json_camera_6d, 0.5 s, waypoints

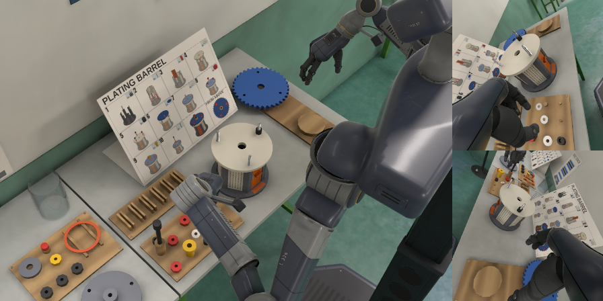R 278 -221 1584, -3 62 79, -91 31 -27, 92, tips 15 -6 125, 24 100 125, 6 100 125, -10 40 66, -22 39 60. L -35 139 1397, -2 61 79, -27 76 -59, 15, tips 15 -26 124, 15 -68 126, 7 -43 74, -10 -41 66, -22 -39 59. Base. Camera 1331, 2 -62 -78
{"right": {"position": [0.278, -0.221, 1.584], "rotation": [0.409, 0.726, -0.553, -0.912, 0.306, -0.273], "gripper": 0.092, "thumb": [0.015, -0.006, 0.125], "index": [0.024, 0.100, 0.125], "middle": [0.006, 0.100, 0.125], "ring": [-0.010, 0.040, 0.066], "little": [-0.022, 0.039, 0.060]}, "left": {"position": [-0.035, 0.139, 1.397], "rotation": [0.964, 0.222, -0.147, -0.266, 0.761, -0.592], "gripper": 0.015, "thumb": [0.015, -0.026, 0.124], "index": [0.015, -0.068, 0.126], "middle": [0.007, -0.043, 0.074], "ring": [-0.010, -0.041, 0.066], "little": [-0.022, -0.039, 0.059]}, "base": [0.000, 0.000, 0.000]}

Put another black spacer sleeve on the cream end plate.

{"right": {"position": [0.278, -0.221, 1.584], "rotation": [0.409, 0.726, -0.553, -0.912, 0.306, -0.273], "gripper": 0.091, "thumb": [0.015, -0.006, 0.125], "index": [0.024, 0.100, 0.125], "middle": [0.006, 0.100, 0.125], "ring": [-0.010, 0.040, 0.066], "little": [-0.021, 0.039, 0.059]}, "left": {"position": [-0.052, 0.215, 1.447], "rotation": [0.953, 0.249, -0.174, -0.303, 0.744, -0.596], "gripper": 0.015, "thumb": [0.015, -0.026, 0.124], "index": [0.015, -0.067, 0.126], "middle": [0.007, -0.044, 0.074], "ring": [-0.010, -0.041, 0.066], "little": [-0.021, -0.039, 0.059]}, "base": [0.000, 0.000, 0.000]}
